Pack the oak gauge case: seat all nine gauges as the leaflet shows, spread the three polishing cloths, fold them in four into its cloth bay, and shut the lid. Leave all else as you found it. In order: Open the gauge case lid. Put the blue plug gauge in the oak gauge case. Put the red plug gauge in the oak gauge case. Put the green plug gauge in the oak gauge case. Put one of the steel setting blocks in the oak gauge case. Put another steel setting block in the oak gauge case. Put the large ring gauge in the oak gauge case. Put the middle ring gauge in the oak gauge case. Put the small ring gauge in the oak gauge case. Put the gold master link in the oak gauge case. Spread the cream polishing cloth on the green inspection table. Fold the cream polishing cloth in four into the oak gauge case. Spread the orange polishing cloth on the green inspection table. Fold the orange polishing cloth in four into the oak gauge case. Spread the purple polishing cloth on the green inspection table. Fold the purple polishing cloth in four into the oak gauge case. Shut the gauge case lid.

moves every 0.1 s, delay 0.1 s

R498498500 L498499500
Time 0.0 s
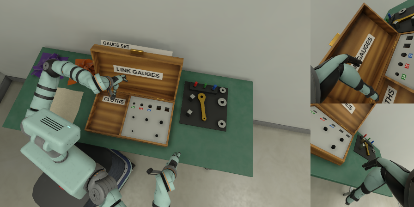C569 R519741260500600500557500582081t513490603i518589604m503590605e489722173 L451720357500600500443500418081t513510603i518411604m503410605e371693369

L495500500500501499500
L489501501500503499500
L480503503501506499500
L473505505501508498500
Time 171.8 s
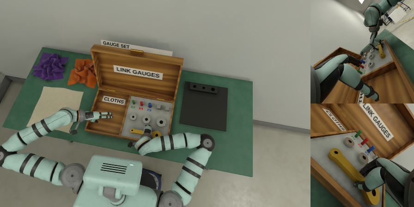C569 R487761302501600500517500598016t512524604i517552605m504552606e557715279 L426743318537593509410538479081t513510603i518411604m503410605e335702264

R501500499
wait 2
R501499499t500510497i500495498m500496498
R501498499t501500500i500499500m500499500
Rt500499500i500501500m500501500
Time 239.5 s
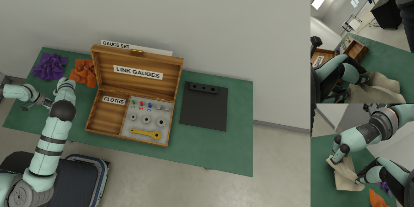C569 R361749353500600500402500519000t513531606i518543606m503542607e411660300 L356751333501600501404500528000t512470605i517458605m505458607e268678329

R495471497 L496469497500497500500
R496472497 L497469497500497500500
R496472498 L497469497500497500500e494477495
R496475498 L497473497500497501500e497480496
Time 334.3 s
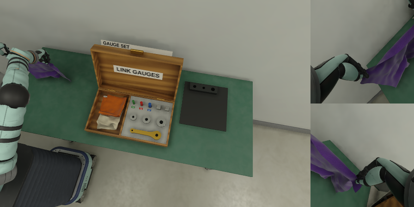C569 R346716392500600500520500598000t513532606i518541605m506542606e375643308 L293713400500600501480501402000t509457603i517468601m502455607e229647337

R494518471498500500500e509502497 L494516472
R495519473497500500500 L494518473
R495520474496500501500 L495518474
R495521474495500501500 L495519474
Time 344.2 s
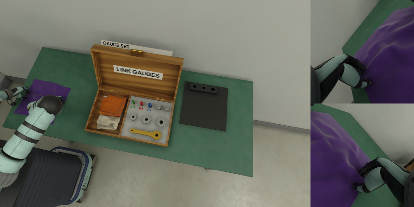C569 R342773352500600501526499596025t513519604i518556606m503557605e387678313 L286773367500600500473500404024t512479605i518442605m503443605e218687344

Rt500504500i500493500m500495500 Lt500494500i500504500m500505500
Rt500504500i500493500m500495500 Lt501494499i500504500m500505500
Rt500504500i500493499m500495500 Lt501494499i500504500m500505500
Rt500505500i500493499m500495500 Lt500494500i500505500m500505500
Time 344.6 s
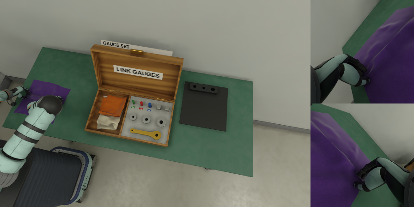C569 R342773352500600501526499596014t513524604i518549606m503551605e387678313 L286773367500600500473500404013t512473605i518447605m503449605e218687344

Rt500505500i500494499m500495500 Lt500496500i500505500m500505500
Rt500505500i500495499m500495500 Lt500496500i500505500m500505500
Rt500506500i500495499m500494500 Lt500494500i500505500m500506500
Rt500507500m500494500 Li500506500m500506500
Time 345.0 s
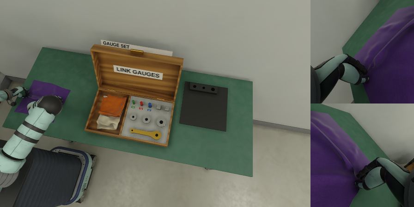C569 R342773352500600500526499596005t513527605i518543606m503546606e387678313 L286773367500600500473500404004t513469605i518452606m503455606e218687344

Rt500503499m500494499 Lt500493499i500506499m500506499
Rt500509498m501497499 Lt500497499i500507499
Rt502519494i498490496m501494497 Li499507498
Rt503528489i497484492m501491495
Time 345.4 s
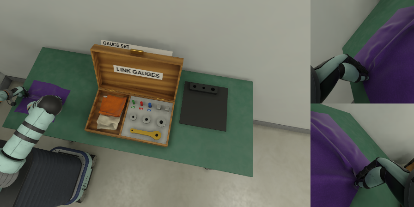C569 R342773352500600501526499596003t512527606i518542605m503542606e387677313 L286773367500600500473500404000t513467606i518456606m503459606e218687344

Rt504530487i497482491m501490494 Lt501489497i499505498m501504498
Lt502480492i499508496m501506496
Lt503472487i498513493m501509495
Rt504529487m503490495 Lm501509495
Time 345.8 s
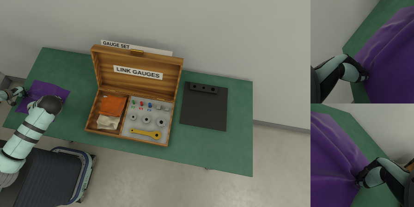C569 R342773352500600501527499596000t511530605i518540605m501542606e387677313 L286773367500600500473500404000t512465605i518460605m503460606e218687344

hold
hold
hold
R500496499 L500495499
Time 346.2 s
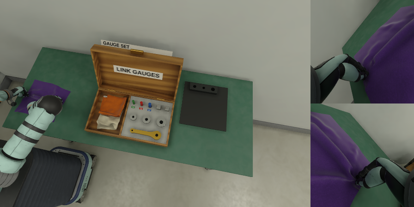C569 R342773352500600500526499596000t511530605i518540605m501542606e387677313 L286773367500600500473500404000t511459603i519461604m503462604e218687344

R500491500 L499490499t504481490
R500485500 L499484500e499487500
R501479500500499500500 L500479500501499500500e500484500
R502474502 L500475500500498500500e498483499
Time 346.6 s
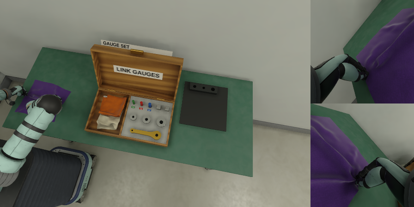C569 R342769352500600500526500596000t511530605i518540605m501542606e388675312 L286769368500600500473500404000t511459603i519461604m502462604e217684344

R502471504500499500500 L500471501e496480498
R502470507500498500500 L500470503500499500500t502495499i498503499m501499500e498479498
R502470509 L501470505500498500500t501500500i499500500m501498500
R502470510500498500500 L501470507500498500500t501503501i500498501m501497501
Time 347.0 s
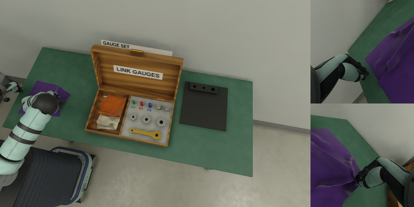C569 R343758355500600501524499597000t511530605i518540605m501542606e390665309 L286758369500600500475500403000t511459603i519460605m503462604e216675343

R503470511 L501470508500498500500t500504500
R503471510500499500500e500479492 L501471508t500502500
R502472510500498500500 L501471507500498500500
R502476508 L501476506t500501499i500502499m499498500
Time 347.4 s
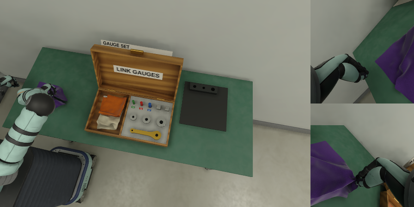C569 R344745360500600500522500598000t511530605i518540605m501542606e391656305 L286745373500600500478500402000t512461603i519456606m504461605e215667342

R502482506500499500500 L501482504
R501488504 L501488502t500500499
R501493502 L500493501m499498501
R500496500 L500496500500499501500
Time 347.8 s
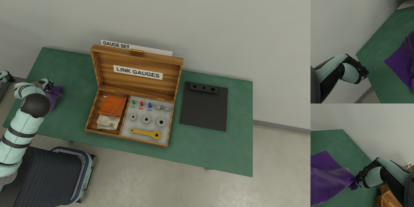C569 R345737363500600500520500598000t512530605i518540605m501542606e391652303 L287737375500600500480500402000t512461602i519457605m503461604e214662340

hold
Lt500501500i500501500
hold
hold
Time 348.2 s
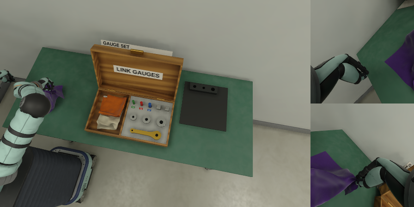C569 R345737363500600500520500598000t512530605i518540605m501542606e391651303 L287737375499600500481500402000t512461602i520457606m502460604e215661340

hold
Lm500498501
hold
hold
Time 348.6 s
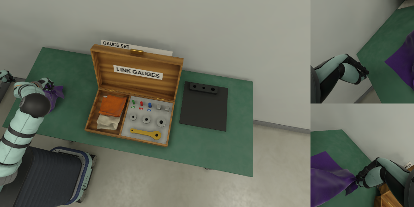C569 R345737363500600500520500598000t512530605i518540605m501542606e391651303 L287737375499600500480500402000t512461602i520457606m502460604e215662340

hold
Lt499501500
hold
hold
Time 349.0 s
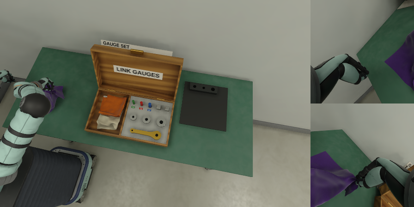C569 R345737363500600500520500598000t512530605i518540605m501542606e391651303 L287737375499600500480500402000t512461602i520457606m503460604e215662340

hold
hold
hold
L501501497t500502500i501500500m499497501
L504505495t499512502i501490502m498488503
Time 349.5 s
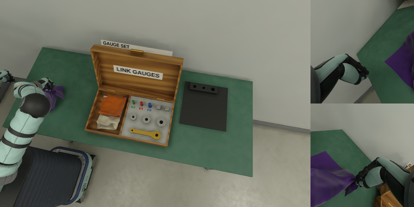C569 R345737363500600500520500598000t512530605i518540605m501542606e391651303 L287737375499600500481500402000t512461601i520457606m503460604e215662340

L506508493500499500500t499528503i502477503m499473504
L508510491500497499500t500534502i500470501m499472502
L510514488500497500500i498476499m500477499
L512517486500497500500i498486497m502487497
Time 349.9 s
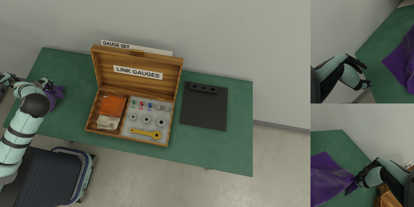C569 R345737363500600500520500598000t512530605i518540605m501542606e391651303 L290741372500600500483500401042t511488605i521433608m501434608e218664342

L513517486501497500500i498494498e521510506
L513517486501497500500i499498499e522510505
L513518486500497500500t501500500e521513505
L512517487500497500500e519514504
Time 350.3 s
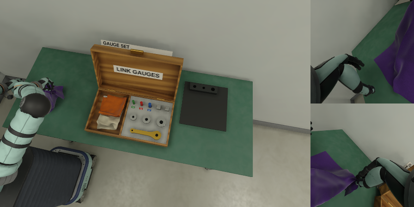C569 R345737363500600500520500598000t512530605i518540605m501542606e391651303 L296750366500600501488501401060t512497604i519424606m503425605e227668344

L511519488500498500500i499501499e519514503
L511519489500499499500
L510521488
L510520490
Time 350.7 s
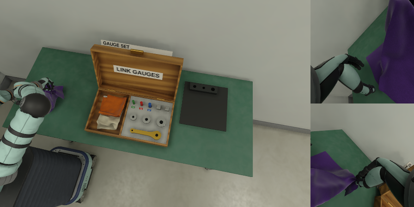C569 R345737363500600500520500598000t512530605i518540605m501542606e391651303 L301759361500600500490500400059t513497604i518426605m503425605e235674346

L508521492500500500500
L506522493
L503519495
L501513498
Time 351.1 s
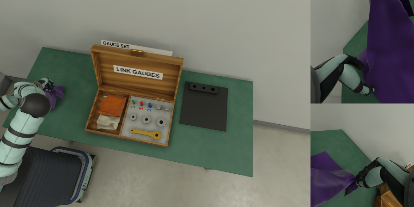C569 R345737363500600500520500598000t512530605i518540605m501542606e391651303 L305769358500600500490500400059t513497604i518425605m503425605e241682346

L500508499
L499504499
hold
hold
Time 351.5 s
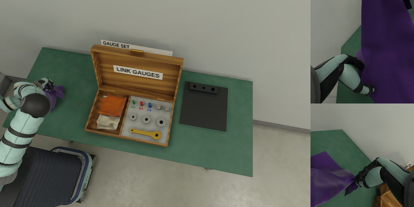C569 R345737363500600500520500598000t512530605i518540605m501542606e391651303 L305773358500600500490500400059t513497604i518425605m503425605e242686346

hold
L500500499t500493500i500506500m500505500
hold
L499500499t500493500i500506500m501505500
Lt500494500i500506500m501505500
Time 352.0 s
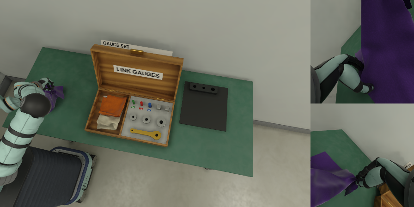C569 R345737363500600500520500598000t512530605i518540605m501542606e391651303 L305773358500600500490500400049t513491604i518430605m503429605e242687346

Li500505500m500505500
Lt500496500i500505500m500505500
Lt500496500i500505500m500504500
Lm500504500
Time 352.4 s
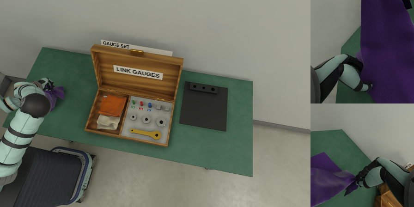C569 R345737363500600500520500598000t512530605i518540605m501542606e391651303 L305773358500600500490500400039t513487604i518436605m503434605e242687346

Lt500496500i500504500m500504500
Li500504500m500504500
Lt500497500i500504500m500504500
Lt500496500i500504500m500504500
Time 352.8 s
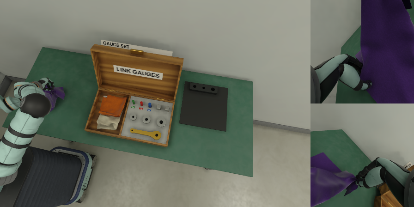C569 R345737363500600500520500598000t512530605i518540605m501542606e391651303 L305773358500600500490500400031t513483604i518440605m504438605e242687346

Li500504500m500504500
Lt500497500i500504500m500504500
Lt500497500i500504500m500504500
Lt500497500i500504500m500504500
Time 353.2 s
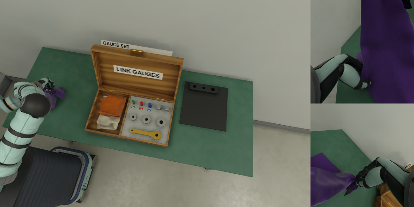C569 R345737363500600500520500598000t512530605i518540605m501542606e391651303 L305773358500600500490500400024t513481604i518445605m504443605e242687346

Lt500496500i500504500m500504500
Li500504500m500504500
Lt500496500i500504500m500504500
Lt500496500i500504500m500504500
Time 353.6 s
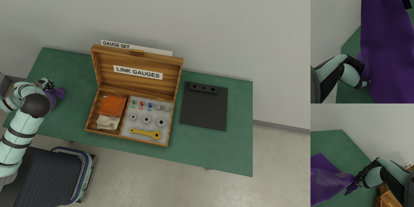C569 R345737363500600500520500598000t512530605i518540605m501542606e391651303 L305773358500600500490500400016t513477604i518449605m504448605e242687346

Lt500496500i500504500m500504500
Lt500496500i500504500m500504500
Lt500496500i500505500m500504500
Lt500496500i500505500m500504500
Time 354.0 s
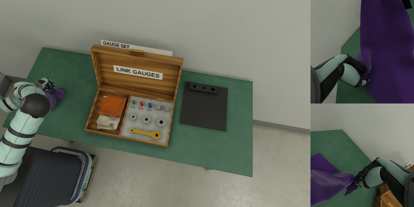C569 R345737363500600500520500598000t512530605i518540605m501542606e391651303 L305773358500600500490500400008t513473604i518454605m504452605e242687346

Lt500496500i500505499m500504500
Lt500495500i500505499m500504500
Lt500495500i500505499m500504500
Lt500495500m500505500
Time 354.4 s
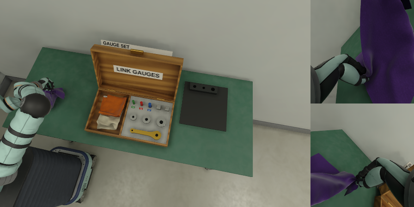C569 R345737363500600500520500598000t512530605i518540605m501542606e391651303 L305773358500600500490500400001t513470605i518458605m504457605e242687346

Lt500499500m500505500
Lt500493498i499504498m500502499
Lt501485495i498509496m500504497
Lt502478492i498513494m501506496
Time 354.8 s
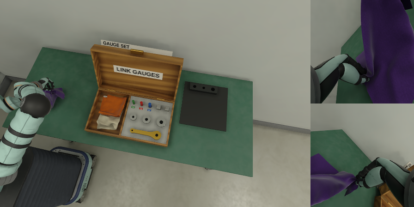C569 R345737363500600500520500598000t512530605i518540605m501542606e391651303 L305773358500600500490500400000t513471605i518460605m503459606e242686346

Lt502476490i498514493m501507496
L499500499
L498497500t503476491
L496494501
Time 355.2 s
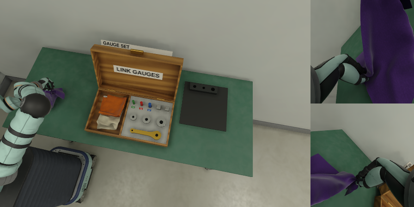C569 R345737363500600500520500598000t512530605i518540605m501542606e391651303 L305773358500600500490500400000t512470605i517459605m504459605e242686346

L495488503
R499497499 L494484504500501500500
L492480506500502500500
L490477507e488481500
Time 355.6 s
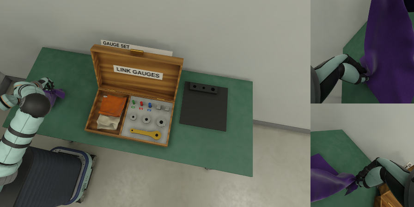C569 R345736363500600500520500598000t512530605i518540605m501542606e391651303 L303768360500600500489500401000t512469605i518459605m504459605e239683346

R500498499 L490476508500502500500e488480499
R500497499 L491476508
L491476509500502500500
L491477509
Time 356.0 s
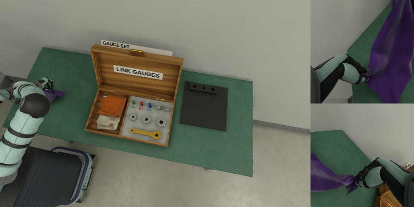C569 R345736363500600500520500598000t512530605i518540605m501542606e391651303 L299758364500600500487500401000t512469605i518459605m504459605e233675346

R499498499 L491476509500501500500
R499497499 L491476509500502501500
R500497499 L491476509500502501500
R500497498 L491477509500502500500
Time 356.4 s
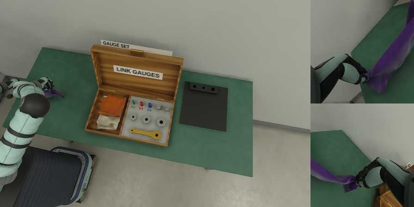C569 R345736363500600500520500598000t512530605i518540605m501542606e391651302 L295748369500600500484500401000t512469605i518459605m504459605e226668344

L492476509
L492477509500501500500
R500498499 L493481507500502500500
L495486505
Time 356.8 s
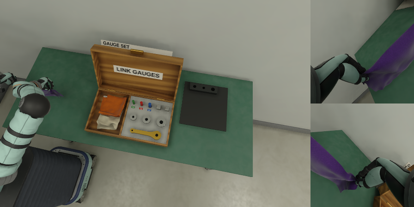C569 R345735363500600500520500598000t512530605i518540605m501542606e391650302 L291738373500600500481500402000t512469605i518459605m504459605e220662342

R500498499 L497491503
R500498499 L498494501
hold
L500498499
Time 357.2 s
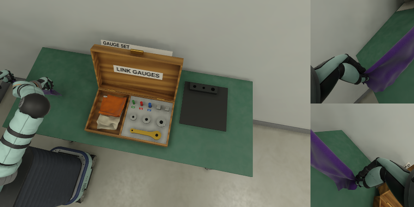C569 R345735363500600500520500598000t512530605i518540605m501542606e391650302 L290735374500600500481500402000t512469605i518459605m504459605e218660341

hold
hold
hold
hold
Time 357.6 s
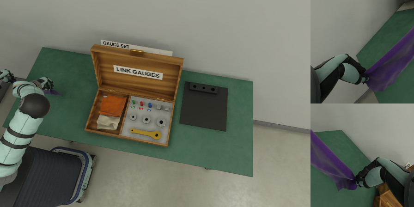C569 R345735363500600500520500598000t512530605i518540605m501542606e391650302 L290735374500600500481500402000t512469605i518459605m504459605e218660341

hold
hold
hold
hold
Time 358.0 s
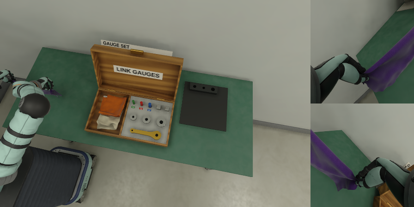C569 R345735363500600500520500598000t512530605i518540605m501542606e391650302 L290735374500600500481500402000t512469605i518459605m504459605e218660340

hold
hold
hold
hold
R500502499 L499502499
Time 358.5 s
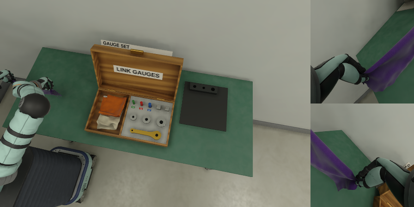C569 R345735363500600500520500598000t512530605i518540605m501542606e391650302 L290735374500600500481500402000t512469605i518459605m504459605e218660340

R500506499 L499505499
R500509498 L499509499e503504502
R500512497 L499513497
R499515493 L498514493
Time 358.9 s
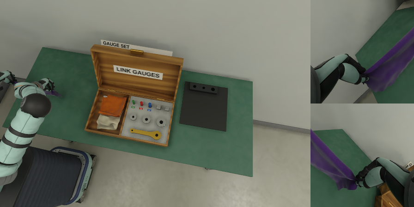C569 R345739363500600500520500598000t512530605i518540605m501542606e391652303 L290738374500600500481500402000t512469605i518459605m504459605e218661341

R498515489 L497515489
R497515485 L497515486
R496514483 L497515483
R496514482 L496514482
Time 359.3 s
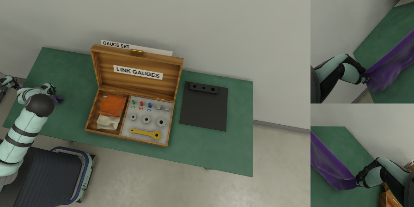C569 R345746358500600501520500598000t512530605i518540605m501542606e392657305 L289746370500600500481500402000t512469605i518459605m504459605e219665342

R496514482e499507504 L496514482
R497514483 L496514482
R497513483 L496513482
R496514482 L497513483
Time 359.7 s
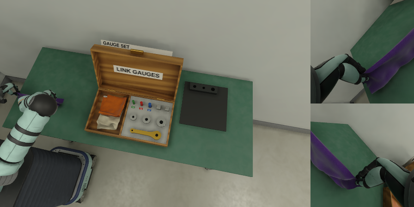C569 R343753351500600501520499598000t512530605i518540605m501542606e392660306 L287753362500600500481500402000t512469605i518459605m504459605e219669343

R496514482 L497514482
R496514482 L496514482
R497514482 L496513482
R496513481i497483491 L496513481
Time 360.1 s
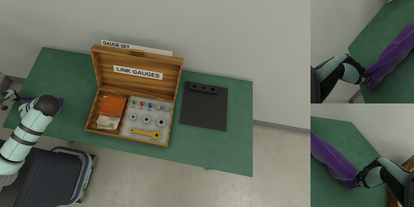C569 R341759343500600501520499598000t512530605i518540605m501542606e392666308 L286759355500600500481500402000t512469605i518459605m504459605e219675344

R496511481 L496512481e504509502
R496511480499500500500e501517502 L496511480
R496511481e505521500 L496511481
R497509484e503518500 L497509484
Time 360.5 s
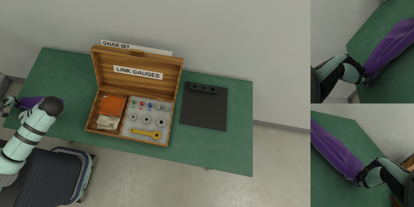C569 R340765335500600500520500598000t511530605i518540605m501542606e392673309 L284765346500600500481500402000t512469605i518459605m504459605e221679345

R498506488e501512500 L498506488
R498503492e502510499 L498503492
R498501495e504509498 L498501495
R499500497 L499500497
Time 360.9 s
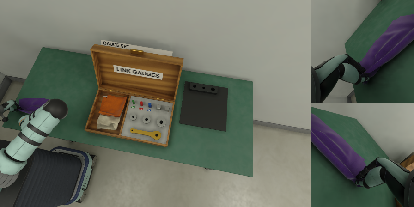C569 R339768331500600500520500598000t511530605i518540605m501542606e393679309 L283768342500600500481500402000t512469605i518459605m504459605e222683345

hold
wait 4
R500498500
hold
hold
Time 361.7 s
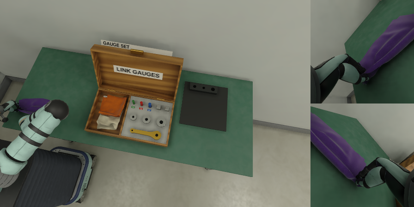C569 R339768331500600500520500598000t511530605i518540605m501542606e394680309 L283768342500600500481500402000t512469605i518459605m504459605e222683345

hold
Rt504525489i498486493m503492495 L500499498t502481492i499512494m499504497
R499499498t502510495i500501499m502503498 L500499497t501495497i500499499m499493500
R499499497t501493499i500516501m500518501 L499498495t501510499i501484501m499481501
R499499496t501485500i500521501m500520500 L498498494t501516500i502483500m500479501
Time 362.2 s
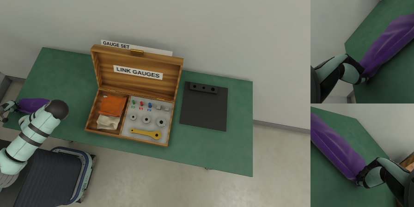C569 R339768330500600500520500598000t512531604i518542605m504544605e394680309 L283768341500600500481500402000t512468604i516457605m503455605e222684345

R499499495t501482501i499521500m500518500 L498499493t501518501i501479500m500483500
R499499494t500489501i500511500m501508499 L498499491t500511500i500488499m500492499
R499498494 L498498490t500504500i500494500
R499497495t500499500 L498498491i500499500
